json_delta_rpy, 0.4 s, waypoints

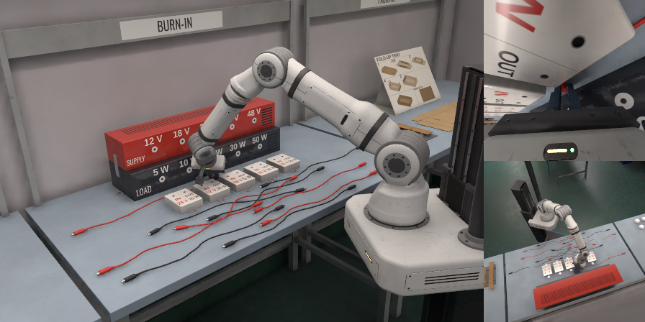R 519 -495 16, -17 -62 -77, 96 -27 1, 12. Base. Camera 548 1020 708, -8 -92 -39, -99 10 -4

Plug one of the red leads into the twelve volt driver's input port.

{"arm": {"position": {"x": -1.0, "y": 0.1, "z": -0.2}, "rotation": {"roll": 0.3, "pitch": 0.3, "yaw": 0.3}, "grip": 0.05}, "base": {"forward": 0.2, "left": 0.0, "turn_left": 0.0}}
